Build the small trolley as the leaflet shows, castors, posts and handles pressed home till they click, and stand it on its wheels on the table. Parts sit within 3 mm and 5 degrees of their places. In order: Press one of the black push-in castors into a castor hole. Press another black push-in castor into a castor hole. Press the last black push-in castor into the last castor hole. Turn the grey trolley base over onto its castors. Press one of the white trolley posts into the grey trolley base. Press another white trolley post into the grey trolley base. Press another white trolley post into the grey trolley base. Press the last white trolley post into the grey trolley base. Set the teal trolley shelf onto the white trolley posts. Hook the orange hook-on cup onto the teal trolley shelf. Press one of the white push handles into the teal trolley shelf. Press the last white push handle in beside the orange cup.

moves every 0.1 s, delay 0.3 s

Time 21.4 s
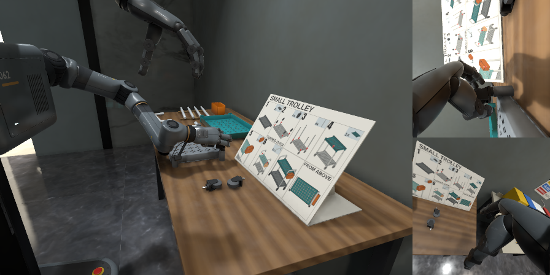C520 R483509373500600500600500490096t517487622i529606623m506607625r482607621e435489293 L516585459545551573411530534051t517487623i527420624m506419624r487460565e413542496

L488471477499501502500e506491499
L492478477496504506500e505489501
L496488479493507510500t500501500e503490502
L499496482491509512500
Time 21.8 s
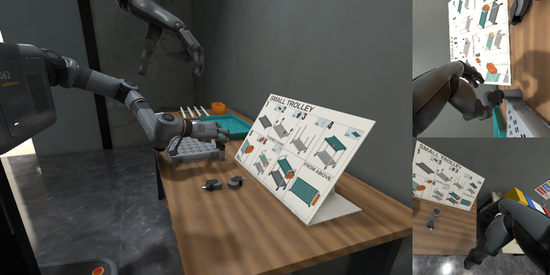C520 R483509373500600500600500490096t517487622i529606623m506607625r482607621e435489293 L512577454545551573411530534057t517490623i527416624m506416624r487460566e413541496

L501501484490509512500t500499500i500501500
L502503485489509512500
L502502485490509513500m500501500
L502502486490509513500
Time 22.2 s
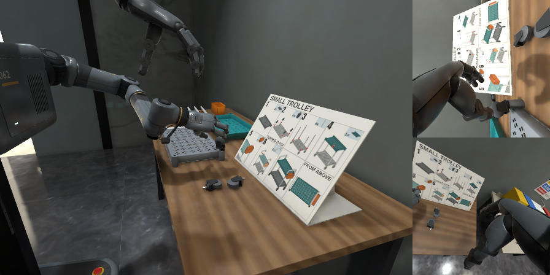C520 R483509373500600500600500490096t517487622i529606623m506607625r482607621e435489293 L510571444544563564411521540062t517493623i527414624m506414624r487460566e415536497

L502503486490509512500
L502503486490509512500
L503503486489509512500
L503503486489509512500
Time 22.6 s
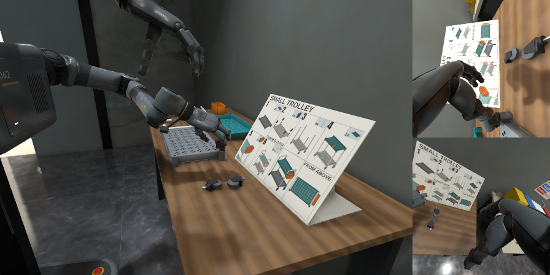C520 R483509373500600500600500490096t517487622i529606623m506607625r482607621e435489293 L511573437538579548414511550060t517492623i527415624m506415624r487460566e415533497

L503503486490509512500
L503503486490509512500
L503504485490509513500t500499500i500501500
L503504485490509513500m500501500
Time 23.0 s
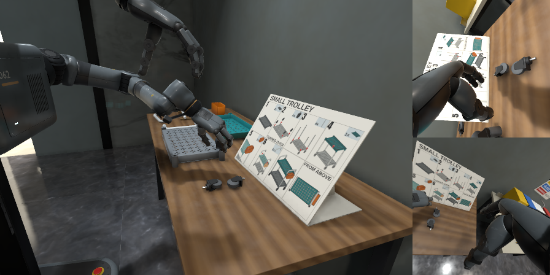C520 R483509373500600500600500490096t517487622i529606623m506607625r482607621e435489293 L511575430527592530420504560060t517492623i527415624m506415624r487460566e417531497

L503504486490509512500m500500501
L503504486490509512500t500499500m500501500
L504505486490509513500i500501500m500500501
L504504485490508512500m500501500
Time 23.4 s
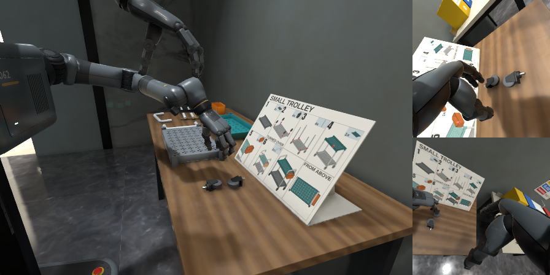C520 R483509373500600500600500490096t517487622i529606623m506607625r482607621e435489293 L512577423512598514429499571059t517491623i527416624m506415624r487460566e421528493

L503505485490508512500t500499500
L503506485490509513500
L503505486491509512500m500501500
L501503491494505507500
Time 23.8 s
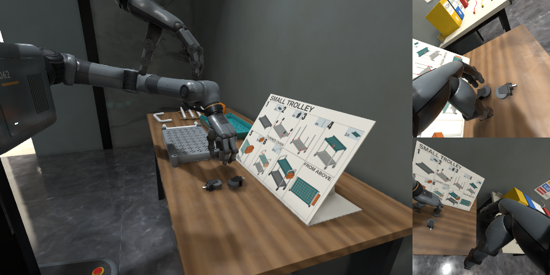C520 R483509373500600500600500490096t517487622i529606623m506607625r482607621e435489293 L513579416494600498440498580058t517491623i527416624m506416625r487460566e427528485

L500501497
hold
hold
hold
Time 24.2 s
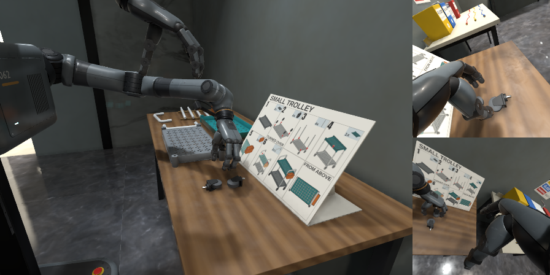C520 R483509373500600500600500490096t517487622i529606623m506607625r482607621e435489293 L514581410477597487450500587057t517490623i527417624m506417625r487460566e432530473

hold
L491517498500499500500
L482532496500498500500e490514514
L483534496
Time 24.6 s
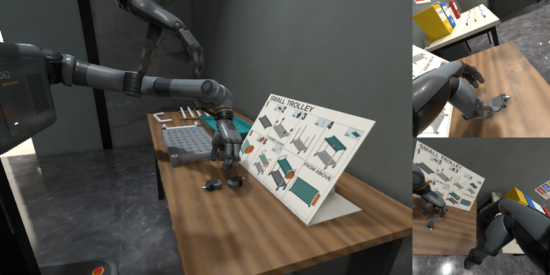C520 R483509373500600500600500490096t517487622i529606623m506607625r482607621e435489293 L513581410477597487450500586057t517490623i527417624m506417625r487460566e432530473

L490525498500499500500
L495520498
L499515499t500497500i500503500m500503500
L500510500t500495500i499505500m500505500
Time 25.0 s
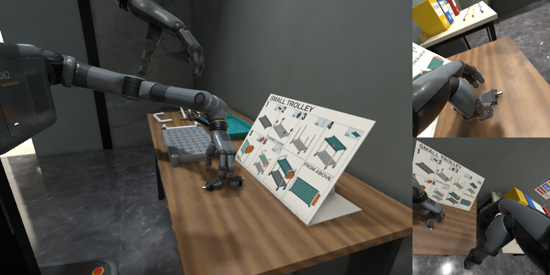C520 R483509373500600500600500490096t517487622i529606623m506607625r482607621e435489293 L509591409478597487448500585057t517490623i527417624m506417625r487460566e429535477

L500505501t500495500i499505500m500505500
L500502501t500495500i500505500m500505499
Lt500496500i500505500m500505500
Lt500496500i500504500m500505500
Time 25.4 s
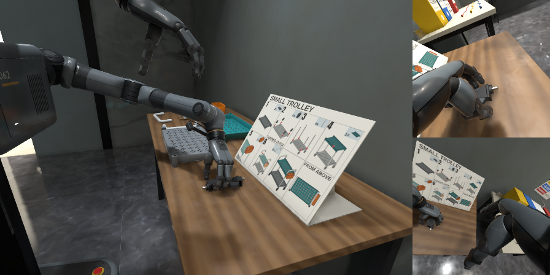C520 R483509373500600500600500490096t517487622i529606623m506607625r482607621e435489293 L507598408477596487448500585052t517488623i527419624m506420625r487460566e429538476

Lt500497500i500504500m500505500
Lt500496500i500504500m500505500
Lt500496500i500504500m500505500
Lt500501500i500504500m500499500
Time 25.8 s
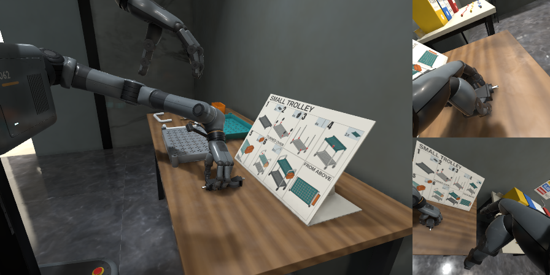C520 R483509373500600500600500490096t517487622i529606623m506607625r482607621e435489293 L507599409478597487448500585040t517482623i526425624m506426625r487460566e428538476

Li500504500m500499500
Li500504500
Li500504500
Li500504500
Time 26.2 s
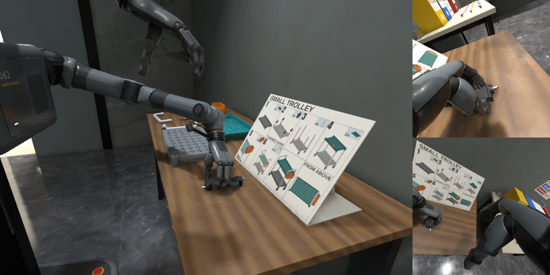C520 R483509373500600500600500490096t517487622i529606623m506607625r482607621e435489293 L507598409478597487448500585035t517481624i526430624m506429625r487460566e428538476

Li500504500
Li500504500
Li500504500
Lt500498500i500499500m500501500
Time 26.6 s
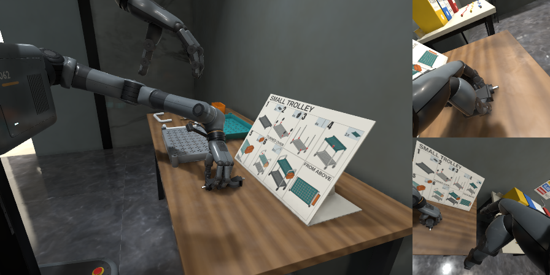C520 R483509373500600500600500490096t517487622i529606623m506607625r482607621e435489293 L507598409478597487448500585034t517482623i525435624m506428625r487460566e429538476

L500499500t501487498i500504498m500506498r500500499
L500493500t501480496i499507497m500509497r500500497
L500484500t501481496i499509497m500509497
L500476500t502479495i499510497m500511496r500500497
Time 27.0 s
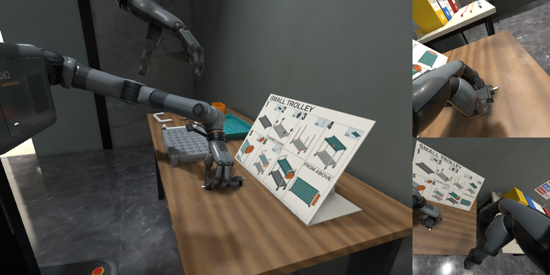C520 R483509373500600500600500490096t517487622i529606623m506607625r482607621e435489293 L507598409478597487448500585033t517482623i525438625m506428625r487460566e429538476

L500471500t502476494i499511497m500513496r500500497
L500468500t503476493i499511496r500500497
L501470500t503473492i499513496m500515495r500500497e501485506
L500481499t503472492r500500497e502489503
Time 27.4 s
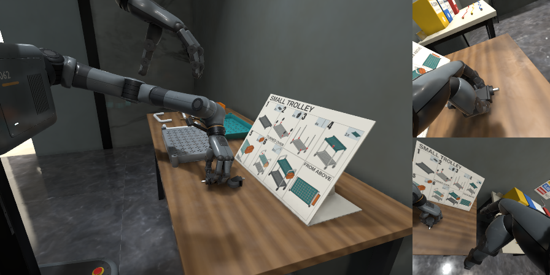C520 R483509373500600500600500490096t517487622i529606623m506607625r482607621e435489293 L507592409478597487448500585027t517478623i525439624m506430624r487460563e429536477

Lt503471491i499513495m500516494
Lt503470490i499513495r500499498
Lt504469490i499513495
L499500501500500499500t504468489i499513495m500516494r500499499
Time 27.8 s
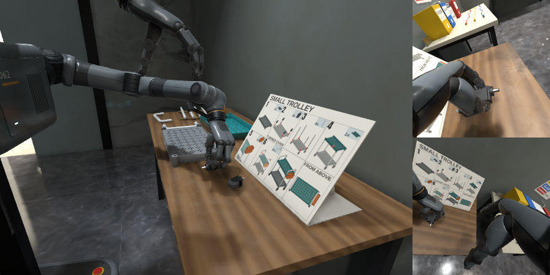C520 R483509373500600500600500490096t517487622i529606623m506607625r482607621e435489293 L508581409478597487448500585025t516478623i525441624m506431624r487460559e429531480

L493498507500501492500i499514495r500499499
L486497513501503485500t505467489m500517494r500499499
L482496516502504482500t505467488r500499499
L481496515502504483500
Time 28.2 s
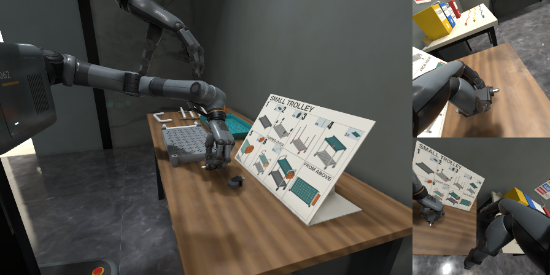C520 R483509373500600500600500490096t517487622i529606623m506607625r482607621e435489293 L507581409478597487448500585025t516477623i525441624m506431624r487459557e429531480

L481496515501503483500t505463486i499516493m500518493
L482497514501503482500
L482497515501504483500e471497526
L482498515502504483500
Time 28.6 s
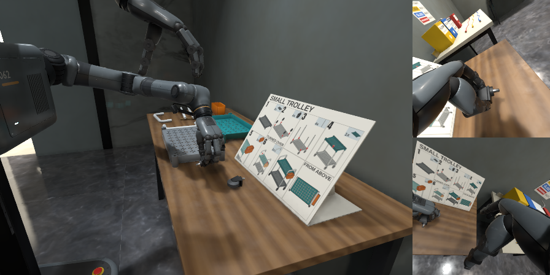C520 R483509373500600500600500490096t517487622i529606623m506607625r482607621e435489293 L501580415501599490453510588024t517477623i525441624m506431624r486457556e419532495

L482498515502504483500
L481498515501504483500
L482498515501503482500
L482499515502503482500
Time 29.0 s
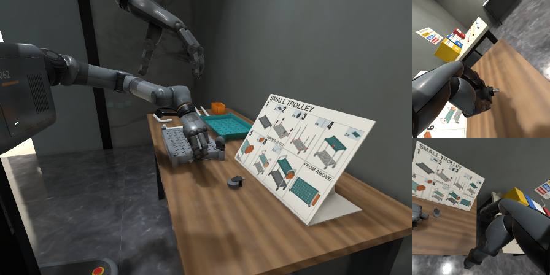C520 R483509373500600500600500490096t517487622i529606623m506607625r482607621e435489293 L495579421524597491460518590024t516477623i525442624m506431624r486457556e406531506

L482500515502504483500
L483499515501504483500
L483499515501503483500
L483500516502503482500
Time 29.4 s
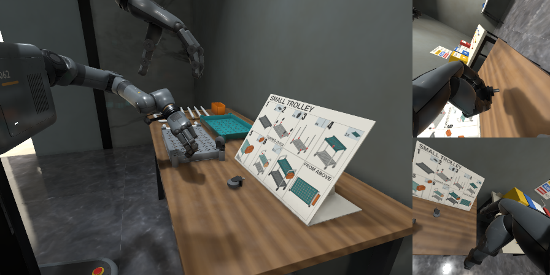C520 R483509373500600500600500490096t517487622i529606623m506607625r482607621e435489293 L487578428551585491473526593024t516477623i525442624m506431624r486457556e391532514

L483500516502503482500
L483501516502503482500
L484501516502503482500
L484500517502503482500
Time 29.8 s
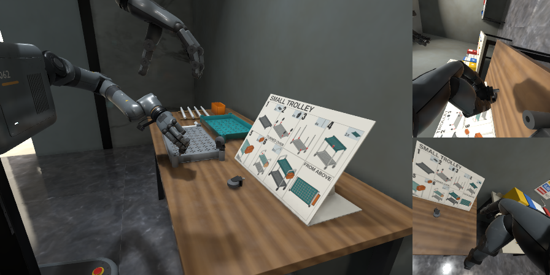C520 R483509373500600500600500490096t517487622i529606623m506607625r482607621e435489293 L481577433569572490483530594024t516477623i525442624m506431624r486457556e375535517

L484500517501503482500
L485502516501503483500
L489510512501502488500
L494517507501501493500
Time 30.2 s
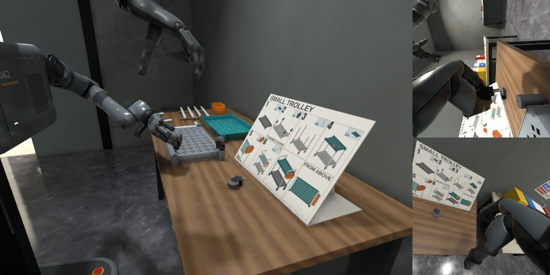C520 R483509373500600500600500490096t517487622i529606623m506607625r482607621e435489293 L474575441586548487498529596024t516477623i525442624m506431624r486457556e359540516

L498512503
L500505501
hold
hold
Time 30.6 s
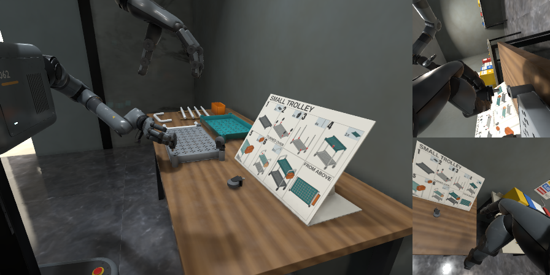C520 R483509373500600500600500490096t517487622i529606623m506607625r482607621e435489293 L469578446593532484507527596024t516477623i525442624m506431624r486457556e350543514

L503505503
L506509505499500500500
L504509504
L501505502
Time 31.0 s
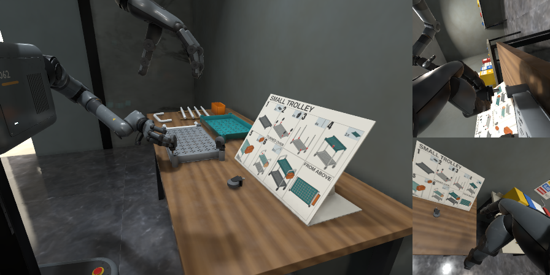C520 R483509373500600500600500490096t517487622i529606623m506607625r482607621e435489293 L469580446594531484507527596024t516477623i525442624m506431624r486457556e350544514

L500504500
L500504500
L500504500
L500504500
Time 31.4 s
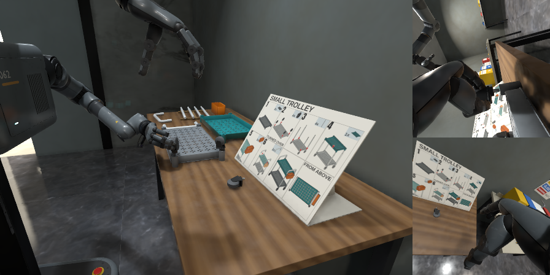C520 R483509373500600500600500490096t517487622i529606623m506607625r482607621e435489293 L471583448594531484507528596024t516477623i525442624m506431624r486457556e351545514

hold
hold
hold
L500503500
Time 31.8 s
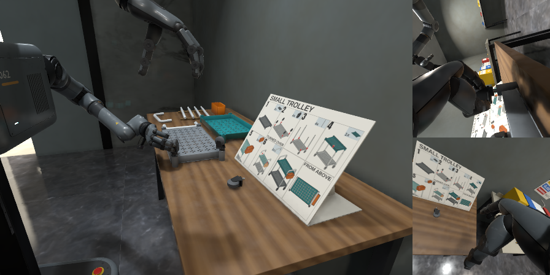C520 R483509373500600500600500490096t517487622i529606623m506607625r482607621e435489293 L471585448594531484507528596024t516477623i525442624m506431624r486457556e351546513

L500506500
L500507500
L500506500
L499508500
L499509500t507461485i499517494m500521493
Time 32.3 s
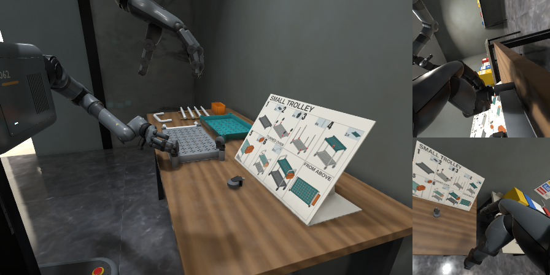C520 R483509373500600500600500490096t517487622i529606623m506607625r482607621e435489293 L471586448594531484507528596024t516477623i525442624m506431624r486457556e351546513

L500511501
L500513501
Lt506461485i499517493m500520492
hold
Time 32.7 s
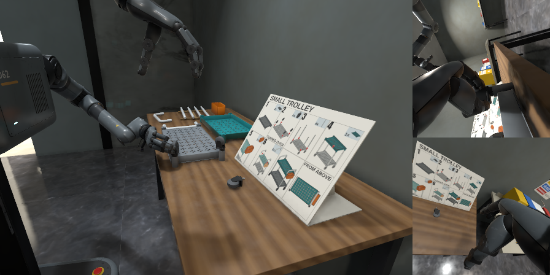C520 R482509373500600500600500490096t517487622i529606623m506607625r482607621e435489293 L471587447594530483508528596023t515477623i524443624m506431624r486457556e352547512

hold
L500509501
L500506501
L500503501
L500500501
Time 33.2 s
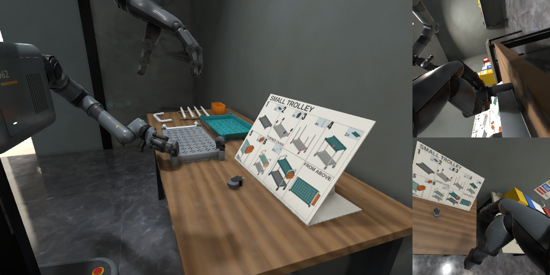C520 R482509373500600500600500490096t517487622i529606623m506607625r482607621e435489293 L471587447594529483508529595023t515477623i524443624m506432625r486457556e352548512

L500497501
L500494500
hold
L500497500
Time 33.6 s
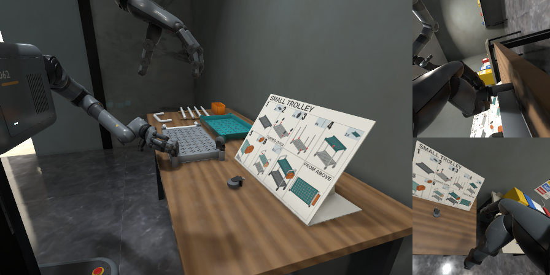C520 R483509373500600500600500490096t517487622i529606623m506607625r482607621e435489293 L471587447594531484507529596023t515477623i524443624m506432625r486457556e351547512

hold
hold
L500503500
L499506500500500500500t503470491i499513495m500515494
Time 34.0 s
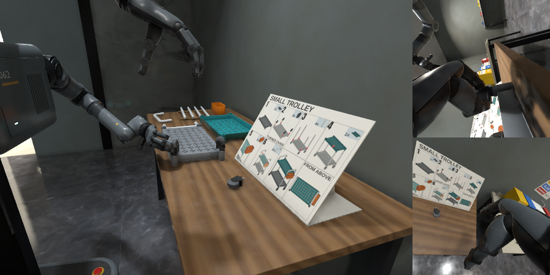C520 R483509373500600500600500490096t517487622i529606623m506607625r482607621e435489293 L471585448594531484507528596023t516477623i524443624m506432625r486457556e351546513

Lt501489498i500505498m500505498
Lt500501500i500499500m500499500
L500501500
Lt501501500i500498500m500498500
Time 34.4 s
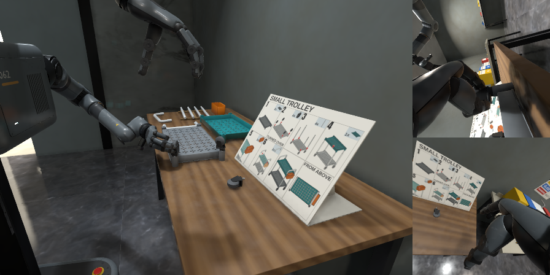C520 R483509373500600500600500490096t517487622i529606623m506607625r482607621e435489293 L471587448594531484507528596023t516477623i524443624m506432625r486457556e351547513

Lt501501500i500498500m500498500
Lt501504499i501492500m500495499r500501502
Lt501508499i502480500m500491499r500501505
Lt501509500i502475500m500489500r500502507
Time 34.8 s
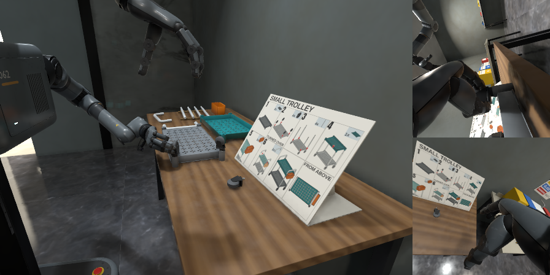C520 R483509373500600500600500490096t517487622i529606623m506607625r482607621e435489293 L471587448594531484507528596028t516480624i525441624m506430625r486457556e351547513

Lt500504500i501486500m500494500r500502506
Lt500500501i500497500m500499500r500501505
Lt500498500
L499498500t500501500i500500501m500499500r500500502
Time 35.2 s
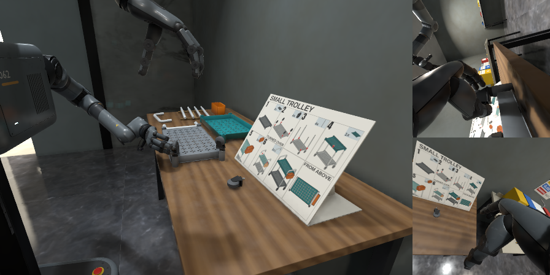C520 R483509373500600500600500490096t517487622i529606623m506607625r482607621e435489293 L471587448594531484507528596048t517487623i526423624m506421625r487459561e351547513

L496488501t500501500i500499500
L492478502t500503500i500498500m500497500
L490473502i500498500m500497500
L489473502t500502500i500498500
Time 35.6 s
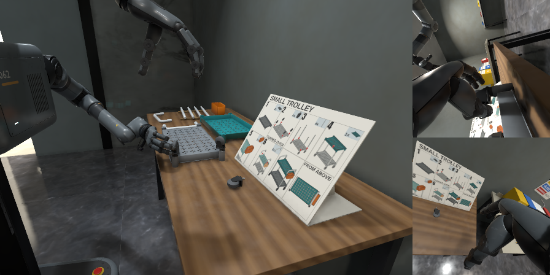C520 R483509373500600500600500490096t517487622i529606623m506607625r482607621e435489293 L470587448594531484507528596051t517487623i527419625m506419625r487460566e351547513

L489473501t500503500i500497500m500497500
L491475501
L495484501
hold
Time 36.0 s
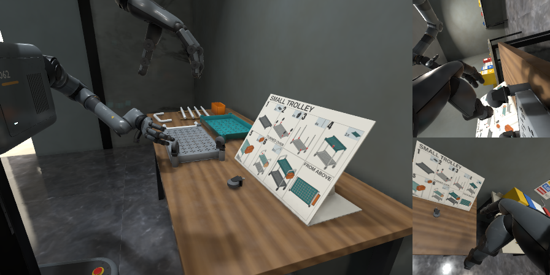C520 R483509373500600500600500490096t517487622i529606623m506607625r482607621e435489293 L466576449594532484507528596057t517490623i527417625m506416625r487460566e347540515

L500500500
hold
hold
R500496500e501496501 L500496500e501494501
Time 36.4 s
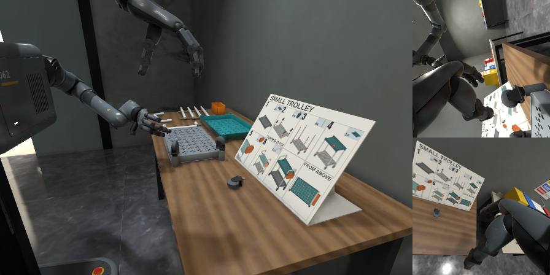C520 R483509373500600500600500490096t517487622i529606623m506607625r482607621e435489293 L464569449593532484507528596061t517492623i527415625m506414625r487460566e343535516

R500488500e501489501 L500489500e501487501
R500481500e500482500 L500481500e500481500
R499476500e500478501 L499476500e499478500
R499475500e500477501 L499474500e499477501
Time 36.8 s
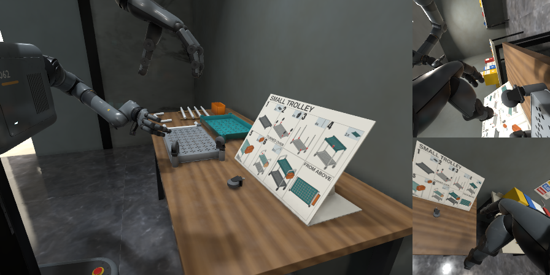C520 R483508373500600500600500490096t517487622i529606623m506607625r482607621e435488293 L464569449594531484507528596061t517492623i527415625m506414625r487460566e344534516

R500478500e500479501 L500477500e500479500
R501479499e501480500 L500480500e500480500
R500479499e500479500 L500480500e500479500
R500480500e500479500 L500480500e500479500
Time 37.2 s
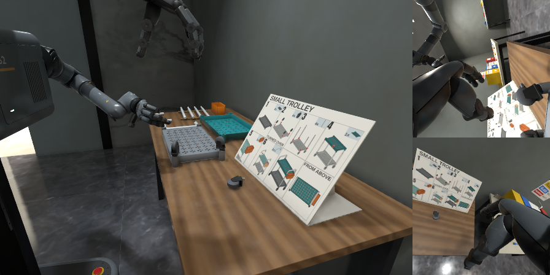C520 R482498373500600500600500490096t517487622i529606623m506607625r482607621e435479293 L464559449594531484507528596061t517492623i527415625m506414625r487460566e343525516

R500478500e500478501 L500478500e500479500
R500480500e500479500 L500480500e500480500
R500486500e500481499 L500486500e501482499
R500494500 L500493500
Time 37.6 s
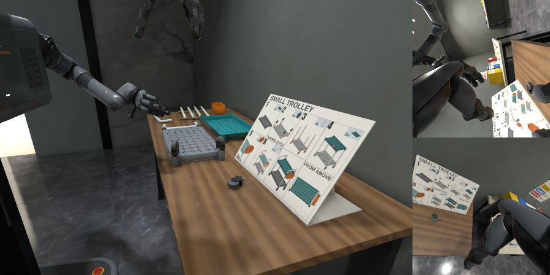C520 R483490373500600500600500490096t517487622i529606623m506607625r482607621e435470293 L464551449594531484507528596061t517492623i527415625m506414625r487460566e343516516

hold
hold
hold
hold
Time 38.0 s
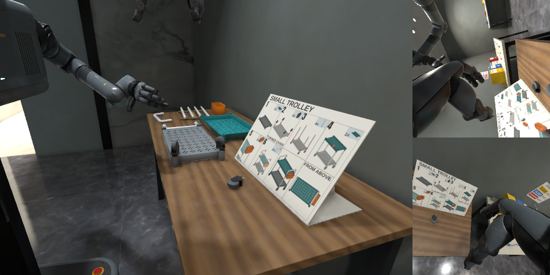C520 R483483373500600500600500490096t517487622i529606623m506607625r482607621e435463293 L464543449594531484507528596061t517492623i527415625m506414625r487460566e344509516

hold
B500500504
B500500510
L500500500 B500500519
B500500528
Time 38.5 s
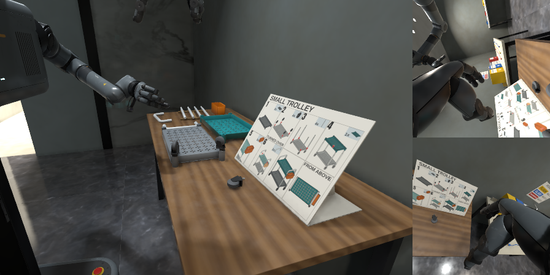C520 R483483373500600500600500490096t517487622i529606623m506607625r482607621e435463293 L464544449594531484507528596061t517492623i527415625m506414625r487460566e344509516

B500500536
R499500502 L499500501 B500500543
B500500549
B500500555
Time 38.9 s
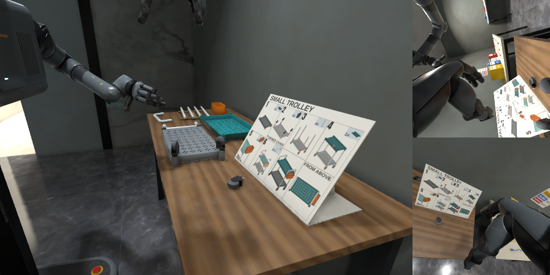C520 R484483381500600500600500496096t517487622i529606623m506607625r482607621e440463297 L460544456594531490501528596061t517492623i527415625m506414625r487460566e337509515

B500500561
B500500567
R500499501 B500500572
L499500501 B500500576
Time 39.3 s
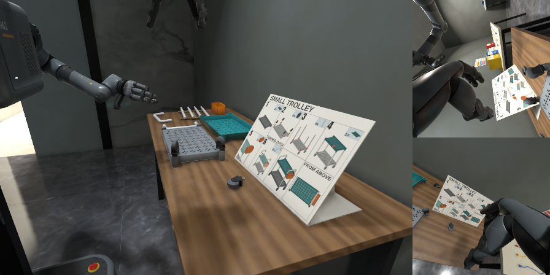C520 R483483401500600500599500512096t517487622i529606623m506607625r482607621e452463311 L448544471595531504486528595061t517492623i527415625m506414625r487460566e320509512

B500500579
B500500582
B500500583
B500500584
